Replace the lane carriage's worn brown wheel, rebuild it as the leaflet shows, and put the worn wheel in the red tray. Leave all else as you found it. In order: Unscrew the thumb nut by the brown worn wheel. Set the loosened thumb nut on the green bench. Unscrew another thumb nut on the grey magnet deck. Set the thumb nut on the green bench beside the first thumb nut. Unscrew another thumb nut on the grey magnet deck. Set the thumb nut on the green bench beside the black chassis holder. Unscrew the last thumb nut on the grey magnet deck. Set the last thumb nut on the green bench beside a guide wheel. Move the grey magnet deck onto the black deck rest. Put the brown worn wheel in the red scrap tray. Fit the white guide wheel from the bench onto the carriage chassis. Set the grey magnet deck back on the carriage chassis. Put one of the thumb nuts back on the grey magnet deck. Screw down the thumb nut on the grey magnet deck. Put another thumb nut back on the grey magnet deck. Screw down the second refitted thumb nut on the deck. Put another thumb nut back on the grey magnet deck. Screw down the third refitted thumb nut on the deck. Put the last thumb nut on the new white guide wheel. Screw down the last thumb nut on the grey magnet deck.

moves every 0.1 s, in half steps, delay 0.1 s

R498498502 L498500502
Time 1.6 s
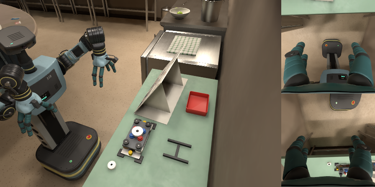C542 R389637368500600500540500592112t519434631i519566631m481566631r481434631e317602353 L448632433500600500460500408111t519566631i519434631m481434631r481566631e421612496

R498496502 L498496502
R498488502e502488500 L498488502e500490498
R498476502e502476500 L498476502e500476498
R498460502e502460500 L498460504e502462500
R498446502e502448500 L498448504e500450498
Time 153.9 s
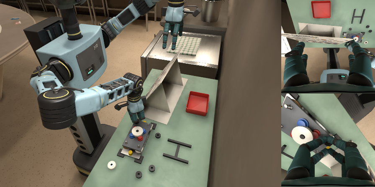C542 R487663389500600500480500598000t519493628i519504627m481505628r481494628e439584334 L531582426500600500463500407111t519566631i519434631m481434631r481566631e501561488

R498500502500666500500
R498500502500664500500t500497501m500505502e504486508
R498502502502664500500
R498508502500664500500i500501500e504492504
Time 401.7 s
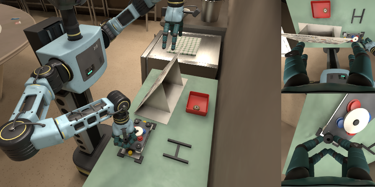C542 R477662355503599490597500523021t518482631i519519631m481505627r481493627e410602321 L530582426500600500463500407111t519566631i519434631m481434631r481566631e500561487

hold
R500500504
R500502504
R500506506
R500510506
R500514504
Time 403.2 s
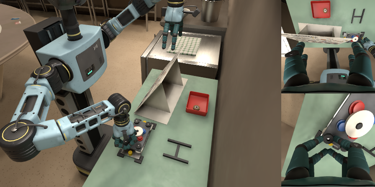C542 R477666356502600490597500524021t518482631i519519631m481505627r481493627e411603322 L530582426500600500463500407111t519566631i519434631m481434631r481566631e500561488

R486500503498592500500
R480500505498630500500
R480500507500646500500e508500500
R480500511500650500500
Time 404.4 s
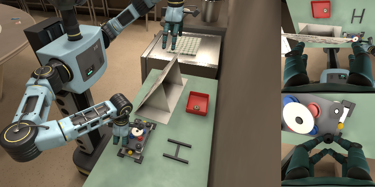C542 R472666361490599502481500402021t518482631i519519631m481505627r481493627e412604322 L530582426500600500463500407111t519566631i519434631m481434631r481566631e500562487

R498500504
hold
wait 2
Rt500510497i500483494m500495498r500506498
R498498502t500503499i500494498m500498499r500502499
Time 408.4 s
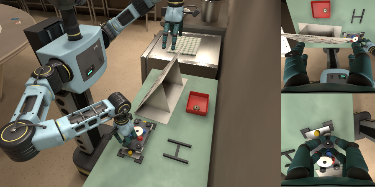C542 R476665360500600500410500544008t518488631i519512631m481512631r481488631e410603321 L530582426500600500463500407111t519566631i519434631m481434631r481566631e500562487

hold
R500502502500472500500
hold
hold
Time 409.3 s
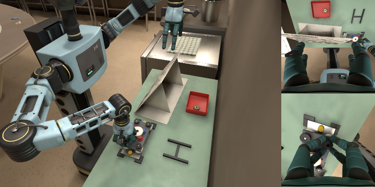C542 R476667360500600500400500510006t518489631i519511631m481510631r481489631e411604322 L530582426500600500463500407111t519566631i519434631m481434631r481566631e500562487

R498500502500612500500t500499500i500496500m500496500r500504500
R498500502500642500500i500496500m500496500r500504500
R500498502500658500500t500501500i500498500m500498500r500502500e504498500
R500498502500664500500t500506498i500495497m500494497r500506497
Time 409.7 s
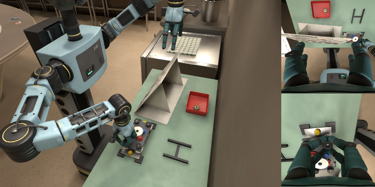C542 R476667360500600500421500561000t518489631i519506631m481507631r481493631e410604322 L530582426500600500463500407111t519566631i519434631m481434631r481566631e500562487

R500498502500666500500t500511496i500489494m500487493r500512493
R500498502500668500500t500513494i500484491m500482490r500517490
R498498502500668500500
R498498502500668500500t500512494r500516491e502500500
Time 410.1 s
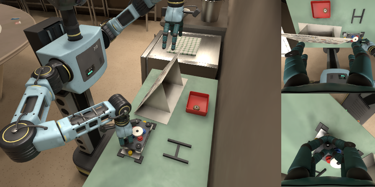C542 R476667360500600500496500600000t519493630i519505630m481506630r481495630e410605322 L530582426500600500463500407111t519566631i519434631m481434631r481566631e500562487

R498498502500668500500
R498498502500668500500
R498498502500668500500
R498498502500668500500e502502500
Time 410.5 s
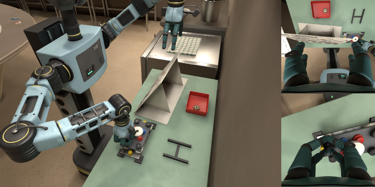C542 R476667360500600500575500566000t519493630i519504630m481506630r481495630e410605322 L530582426500600500463500407111t519566631i519434631m481434631r481566631e500562487

R498496502500668500500
R498496502500668500500
R498496502500666500500t500511495e502500500
R498498502500666498500
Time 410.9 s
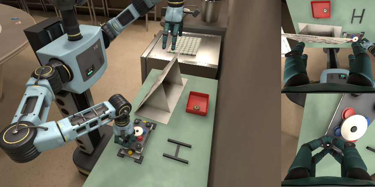C542 R476667360500600500599500483000t519493630i519504630m481506630r481495630e410605322 L530582426500600500463500407111t519566631i519434631m481434631r481566631e500562487

R498498502500666498500
R498496502500668498500
R498496502500668500500e502500500
R500496502500668500500
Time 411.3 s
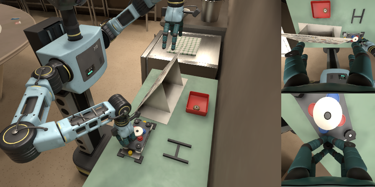C542 R476667360500600500550500413000t519493630i519505630m481506630r481495630e410606322 L530582426500600500463500407111t519566631i519434631m481434631r481566631e500562487

R500496502500668500500
R498496502500668500500
R498498502500660500500e502500500
R500498502500618500500
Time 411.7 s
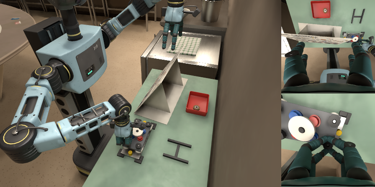C542 R476667360500600500465500406000t519493630i519504630m481506630r481495630e410606322 L530582426500600500463500407111t519566631i519434631m481434631r481566631e500561487

R500496502500570500500
hold
Rt500509495i500487493m500486492r500513493
Rt500507497i500490495m500488494r500511495
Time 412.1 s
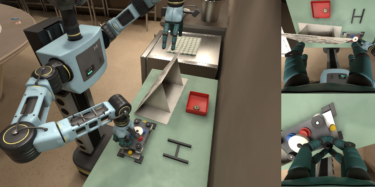C542 R476667360500600500431500428000t519494630i519504630m481506630r481495630e410606322 L530582426500600500463500407111t519566631i519434631m481434631r481566631e500562487

hold
R500496502498498500500t500506498i500493497m500491496r500508497
R500498502498486500500t500501500i500499500m500498500r500501500
R500498502498464500500t500495501i500507501m500505501r500494501
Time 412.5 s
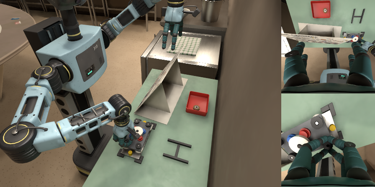C542 R476667360500600500431500427000t519493631i519505630m481507631r481494630e410606322 L530582426500600500463500407111t519566631i519434631m481434631r481566631e500562487

R498498502500424500500
R498498502500384500500m500505500r500495500
R498498502500356500500m500503500e502494500
R498498502500340500500r500498500
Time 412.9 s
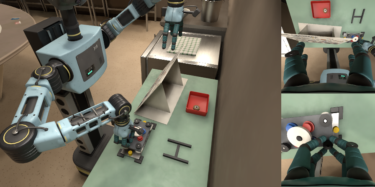C542 R476667360500600500474500403007t519488631i519511631m481512631r481489631e410606322 L530582426500600500463500407111t519566631i519434631m481434631r481566631e500562487

R498498502500334500500
R498498502500332500500
R498500502500332500500
R500500502500332500500e504496500
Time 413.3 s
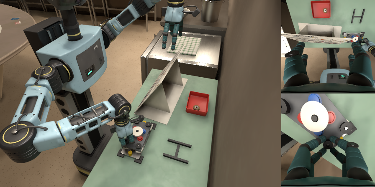C542 R476666360500600500558500418007t519488631i519512631m481512631r481488631e410605322 L530582426500600500463500407111t519566631i519434631m481434631r481566631e500562487

R500500502500332500500
R500498502500332500500
R498498502498334500500
R498498502498334500500
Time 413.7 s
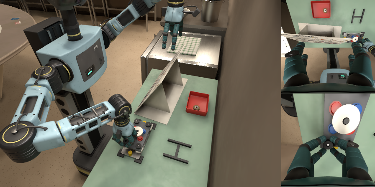C542 R476667360500600500600500493007t519488631i519512631m481512631r481488631e410605322 L530582426500600500463500407111t519566631i519434631m481434631r481566631e500562487

R498498502498332500500e504494500
R500498502500332502500
R500498502500332502500
R500500502500332500500
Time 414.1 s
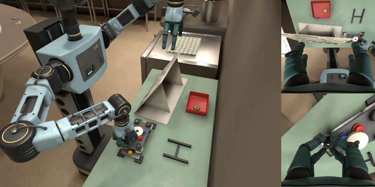C542 R476666360500600500568500573007t519488631i519512631m481512631r481488631e410604322 L530582426500600500463500407111t519566631i519434631m481434631r481566631e500562487

R498500502500332500500
R498500502498332500500
R498498502498332500500e506492500
R500498502498332500500
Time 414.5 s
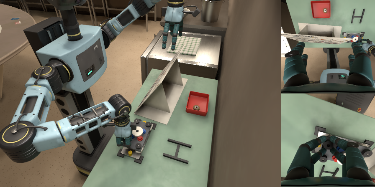C542 R476667360500600500486500599007t519488631i519512631m481512631r481488631e410605322 L530582426500600500463500407111t519566631i519434631m481434631r481566631e500562487

R500498502500332500500
R500498502500340500500
R498498502500382500500
hold
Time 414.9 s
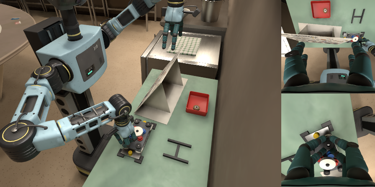C542 R476667360500600500418500557007t519488631i519512631m481512631r481488631e410604322 L530582426500600500463500407111t519566631i519434631m481434631r481566631e500562487

hold
hold
R500498502500496500500
hold
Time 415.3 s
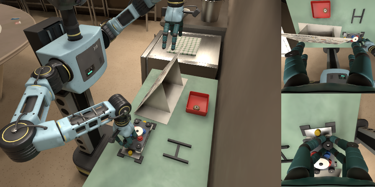C542 R476667360500600500411500546007t519488631i519512631m481512631r481488631e410604322 L530582426500600500463500407111t519566631i519434631m481434631r481566631e500562487

hold
hold
R498500504498512498500t500506500i500496500m500495500r500505500
R498500504498530498500
R498500502500572500500t500506500i500496500m500495500
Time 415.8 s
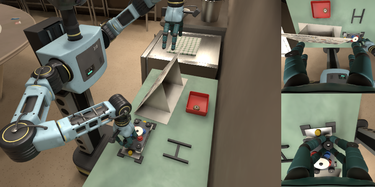C542 R476667360500600500412500547004t519491632i519510631m481510631r481490631e410604322 L530582426500600500463500407111t519566631i519434631m481434631r481566631e500562487

R498498502500612500500t500504500i500496500m500495500r500505500
R498498502500644500500t500502499i500499500m500498499r500501500e504498500
R498498502500660500500t500507497i500492497m500491496r500507497
R498498502500666500500t500511494i500485492m500484491r500514492
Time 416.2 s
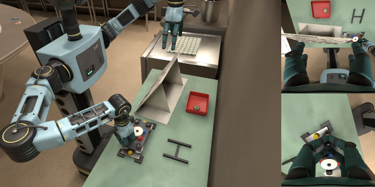C542 R476667360500600500451501587000t519494632i519508631m481508632r481493631e410604322 L530582426500600500463500407111t519566631i519434631m481434631r481566631e500562487

R498498502500668500500t500514493i500481490m500480489r500518490
R500498502500668500500
R500498502500670498500e504496500
R500498502500670498500
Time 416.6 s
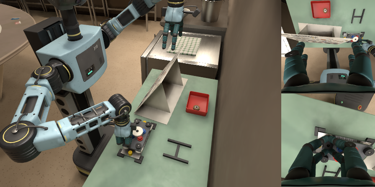C542 R476667360500600499536501593000t519496631i519506630m481506631r481495630e411605322 L530582426500600500463500407111t519566631i519434631m481434631r481566631e500562487

R498498502500670498500
R498498502502670498500
R500498502502668498500
R500498502502668500500
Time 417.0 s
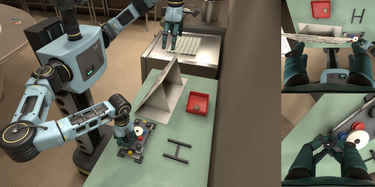C542 R476667360500600500595500530000t519495631i519506630m481506631r481495630e410605322 L530582426500600500463500407111t519566631i519434631m481434631r481566631e500562487

R500498502500668500500e504502500
R500498502500670500500
R500498502500670500500
R498498502500670498500
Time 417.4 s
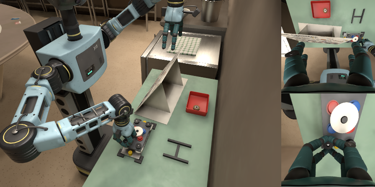C542 R476667360500600500583500444000t519495631i519506630m481506631r481495630e410605322 L530582426500600500463500407111t519566631i519434631m481434631r481566631e500562487

R498498502500670498500e500498500
R498496502500670498500
R500496502500668500500
R500496502500668500500
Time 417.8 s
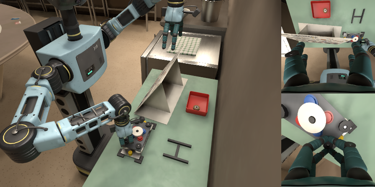C542 R476667360500600500508500400000t519495631i519506630m481506631r481495630e410605322 L530582426500600500463500407111t519566631i519434631m481434631r481566631e500562487

R500498502500660500500
R498498502500620500500
R498498502500572500500
hold
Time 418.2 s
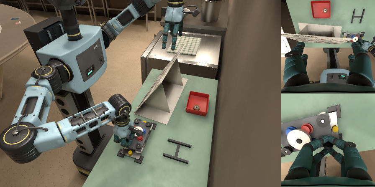C542 R476667360500600500436500423000t519495631i519506630m481506631r481495630e410606322 L530582426500600500463500407111t519566631i519434631m481434631r481566631e500562487

Rt499511495i500485493m500484492r500514493
Rt499509496i500488494m500487494r500511495
hold
R500496502500498500500
